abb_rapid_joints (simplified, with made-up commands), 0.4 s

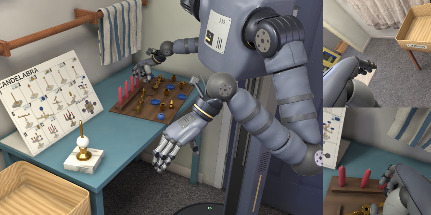R joints -54 12 44 116 30 -38 46, 176 -547 133, 29 12 -95, 40 -92 1, 26, tips 16 19 106, 16 75 107, 6 43 75, -10 40 67, -22 39 60. L joints -4 35 5 144 30 -98 25, 386 279 312, 0 0 -100, -100 0 0, 96, tips 15 12 123, 21 -106 124, 4 -106 125, -13 -107 122, -28 -104 102. Torso joints 847. Base. Camera 735 935 882, -36 -79 -49, -91 40 3
T_ROB_R: MoveAbsJ [-54.2,11.9,44.3,115.5,30.0,-38.4,46.4], v10, fine, tool0;
T_ROB_R: g_MoveTo 25.7;
T_ROB_R: Set_thumb [16.1,18.7,106.4];
T_ROB_R: Set_index [16.2,75.5,107.3];
T_ROB_R: Set_middle [6.2,43.4,74.8];
T_ROB_R: Set_ring [-9.9,39.9,66.6];
T_ROB_R: Set_little [-21.5,38.7,60.0];
T_ROB_L: MoveAbsJ [-4.4,34.7,5.3,143.9,29.5,-97.8,24.7], v10, fine, tool0;
T_ROB_L: g_MoveTo 96.0;
T_ROB_L: Set_thumb [15.0,12.0,123.1];
T_ROB_L: Set_index [21.1,-105.7,124.2];
T_ROB_L: Set_middle [4.0,-106.2,125.3];
T_ROB_L: Set_ring [-12.6,-106.9,121.5];
T_ROB_L: Set_little [-28.2,-104.4,102.2];
Set_torso [847.2];
Set_base [0.0,0.0,0.0];

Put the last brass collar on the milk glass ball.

T_ROB_R: MoveAbsJ [-51.5,-0.6,54.4,108.3,23.4,-37.8,54.4], v400, fine, tool0;
T_ROB_R: g_MoveTo 25.6;
T_ROB_R: Set_thumb [16.1,18.6,106.3];
T_ROB_R: Set_index [16.0,75.5,107.3];
T_ROB_R: Set_middle [6.2,43.5,74.9];
T_ROB_R: Set_ring [-10.0,40.0,66.8];
T_ROB_R: Set_little [-21.3,38.7,60.1];
T_ROB_L: MoveAbsJ [-4.5,34.7,5.3,143.8,29.4,-97.7,24.7], v10, fine, tool0;
